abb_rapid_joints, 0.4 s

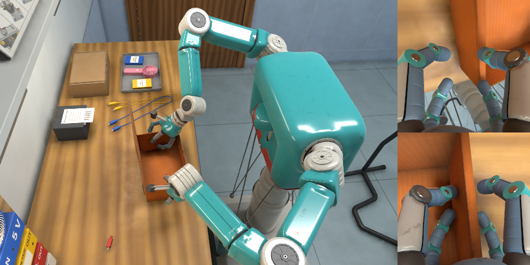R joints 112 32 -109 110 -123 63 69, 511 -52 39, 65 2 -76, -52 -72 -46, 38, tips 0 -20 123, 30 0 122, 0 31 123, -25 0 122. L joints 76 71 -65 113 -75 66 11, 444 194 78, 7 -43 -90, 70 -63 35, 46, tips 0 30 123, 29 0 123, 0 -29 123, -35 0 124. Torso joints 376. Base. Camera 474 725 958, -11 -65 -75, -99 12 3
T_ROB_R: MoveAbsJ [112.4,32.1,-108.6,109.8,-122.7,63.2,69.3], vmax, fine, tool0;
T_ROB_R: g_MoveTo 37.8;
T_ROB_R: Set_thumb [0.0,-19.8,122.9];
T_ROB_R: Set_index [29.6,0.0,122.1];
T_ROB_R: Set_middle [0.0,31.4,122.6];
T_ROB_R: Set_ring [-24.9,0.0,122.3];
T_ROB_L: MoveAbsJ [75.8,71.2,-64.7,113.1,-74.9,66.2,11.1], vmax, fine, tool0;
T_ROB_L: g_MoveTo 45.9;
T_ROB_L: Set_thumb [0.0,29.9,123.3];
T_ROB_L: Set_index [29.5,0.0,123.0];
T_ROB_L: Set_middle [0.0,-29.5,123.1];
T_ROB_L: Set_ring [-34.9,0.0,123.7];
Set_torso [375.8];
Set_base [0.0,0.0,0.0];

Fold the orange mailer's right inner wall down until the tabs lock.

T_ROB_R: MoveAbsJ [112.3,32.2,-108.7,109.7,-122.8,63.1,69.3], vmax, fine, tool0;
T_ROB_R: g_MoveTo 7.8;
T_ROB_R: Set_thumb [0.0,-11.6,119.1];
T_ROB_R: Set_index [19.2,0.0,119.4];
T_ROB_R: Set_middle [0.0,21.1,119.9];
T_ROB_R: Set_ring [-15.6,0.0,119.4];
T_ROB_L: MoveAbsJ [75.7,70.7,-65.5,113.2,-76.5,66.1,11.7], vmax, fine, tool0;
T_ROB_L: g_MoveTo 46.3;
T_ROB_L: Set_thumb [0.0,29.8,123.3];
T_ROB_L: Set_index [30.1,0.0,122.9];
T_ROB_L: Set_middle [0.0,-30.0,123.0];
T_ROB_L: Set_ring [-26.7,0.0,123.5];
Set_base [0.1,0.0,0.0];
